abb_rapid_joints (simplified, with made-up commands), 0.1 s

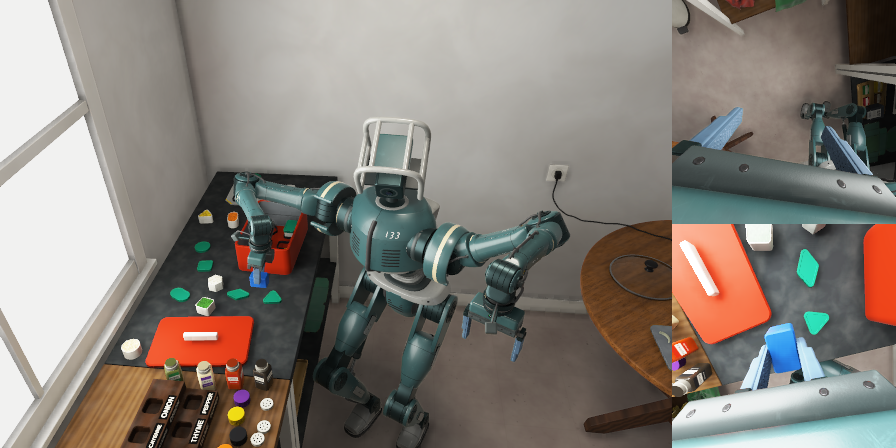R joints 106 76 -94 132 -85 100 -61, 333 -308 178, 5 -11 -99, -89 -45 0, 35. L joints 6 128 4 91 129 -98 4, 345 468 368, 0 0 -100, 0 -100 0, 110. Torso joints 350. Base. Camera 1255 724 1351, -64 -50 -58, -60 80 -2
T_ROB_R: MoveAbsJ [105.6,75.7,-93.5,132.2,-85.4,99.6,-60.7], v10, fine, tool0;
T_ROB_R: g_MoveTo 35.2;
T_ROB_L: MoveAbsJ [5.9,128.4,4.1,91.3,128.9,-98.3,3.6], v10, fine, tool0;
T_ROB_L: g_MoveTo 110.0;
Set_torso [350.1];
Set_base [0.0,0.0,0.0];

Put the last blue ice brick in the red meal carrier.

T_ROB_R: MoveAbsJ [105.6,75.7,-93.5,132.3,-85.4,99.7,-60.6], v400, fine, tool0;
T_ROB_R: g_MoveTo 0.0;
T_ROB_L: MoveAbsJ [6.1,128.4,4.0,91.3,128.8,-98.3,3.6], v400, fine, tool0;
Set_base [-52.7,-31.3,-0.1];
